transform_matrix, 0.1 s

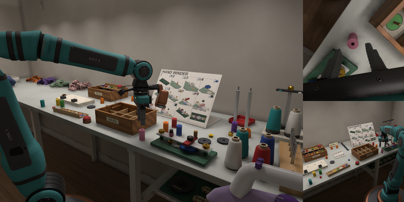R 472 -61 896, 0 0 -100, 27 96 0, 48. Base. Camera 62 -814 1220, 51 82 -26, 85 -53 -1
matrix: -0.962 0.274 0.002 0.472 0.274 0.962 0.003 -0.061 -0.001 0.004 -1.000 0.896; gripper: 0.048
base: 0.000 0.000 0.000

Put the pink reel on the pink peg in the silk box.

matrix: -0.960 0.281 0.006 0.472 0.281 0.960 -0.001 -0.063 -0.006 0.001 -1.000 0.888
